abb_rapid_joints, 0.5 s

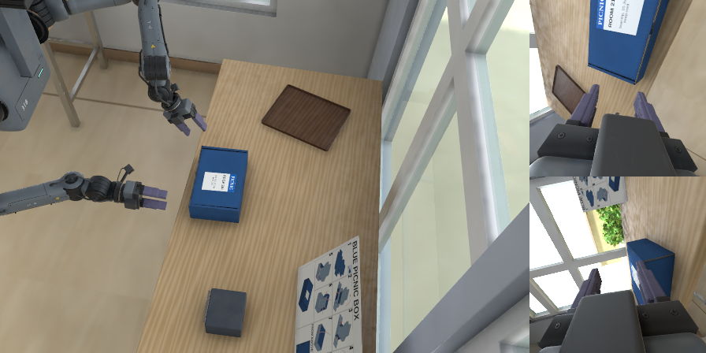R joints -21 12 -27 113 30 -8 91, 475 -168 930, 99 -1 -14, -14 0 -99, 60. L joints 96 26 -112 106 -63 -29 77, 541 102 984, 50 -1 -87, -87 1 -50, 60. Torso joints 476. Base. Camera 821 -1009 2324, -1 57 -82, 100 8 4
T_ROB_R: MoveAbsJ [-21.2,12.3,-27.1,113.4,29.9,-7.8,91.1], vmax, fine, tool0;
T_ROB_R: g_MoveTo 60.0;
T_ROB_L: MoveAbsJ [95.9,26.0,-112.1,106.4,-63.0,-29.3,76.7], vmax, fine, tool0;
T_ROB_L: g_MoveTo 60.1;
Set_torso [476.3];
Set_base [0.0,0.0,0.0];

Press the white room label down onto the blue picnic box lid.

Stop;
